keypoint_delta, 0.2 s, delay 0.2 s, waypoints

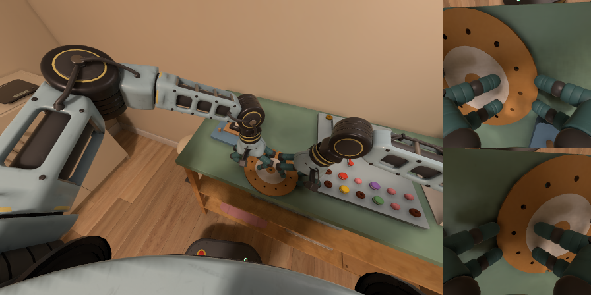R 225 450 221, -20 98 8, -90 -22 38, 37, tips 19 -27 111, 19 26 111, -19 26 111, -19 -27 111. L 109 449 268, 20 98 -8, -90 22 37, 37, tips 19 27 111, 19 -27 111, -19 -26 111, -19 27 111. Base. Camera 454, 0 80 60, 100 0 0

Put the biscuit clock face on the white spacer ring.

R498492502496499502504501498t500501500i500500500m500500500r500501499 L504492498504499499496501501t500500499i500500500m500500501r500500500 B500500500
